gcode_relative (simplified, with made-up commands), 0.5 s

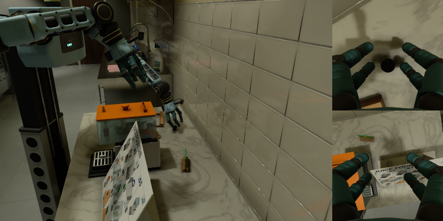R 471 -269 1210, 46 8 -88, 18 -98 0, 55, tips 19 -36 131, 19 35 131, -19 36 131, -19 -35 131. L 547 260 807, 40 -7 -91, -19 -98 0, 42, tips 18 29 131, 19 -29 131, -19 -30 131, -19 29 131. Base. Camera 681 -1058 1423, -14 92 -38, 99 14 -1

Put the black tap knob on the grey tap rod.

T1 G91 G1 X0.0 Y0.0 Z0.0 A0.0 B0.0 C0.0 S54.4
T2 G91 G1 X0.0 Y-0.2 Z-6.9 A-0.1 B0.2 C0.0 S42.1
